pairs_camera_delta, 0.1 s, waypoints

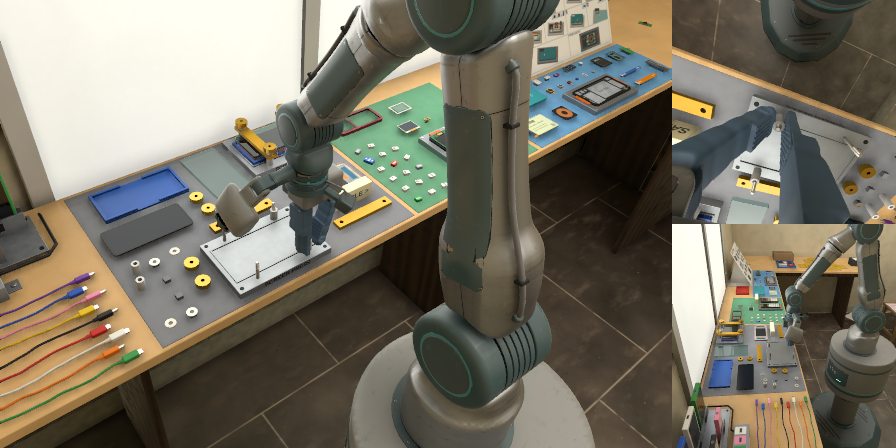R -53 35 1015, -6 73 68, -74 42 -52, 12. Base. Camera 760, 6 -73 -68

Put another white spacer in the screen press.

position x=+0 y=+4 z=+4 rotation rx=-0.2 ry=-0.3 rz=+0.0 grip=-5
